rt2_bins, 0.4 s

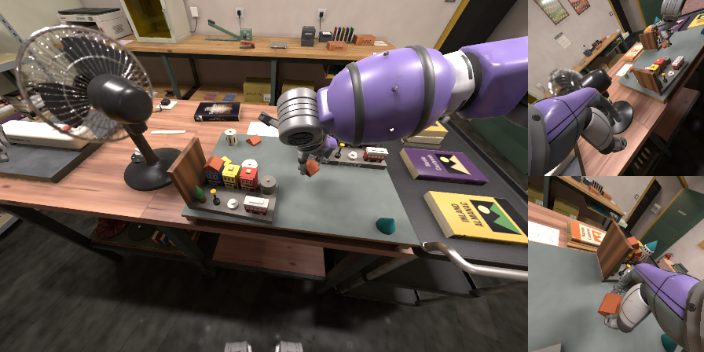R 480 -126 122, 2 -2 -100, 68 -74 2, 34, tips 16 21 124, 24 70 126, 7 70 125, -10 42 56. L 330 430 283, 0 0 -100, -87 49 0, 29, tips 15 -24 124, 24 -68 125, 6 -70 125, -10 -40 66. Base. Head 0 49. Camera 141 0 465, 66 0 -75, 0 -100 0

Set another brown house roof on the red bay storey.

0 120 185 147 128 129 182 205 128 128 128 128 128 128 128 128 128 128 129 127 128 128 128 128 128 128 177 128 128 128 128 128 128 128 128 128 128 128 128 128 128 128 128 128
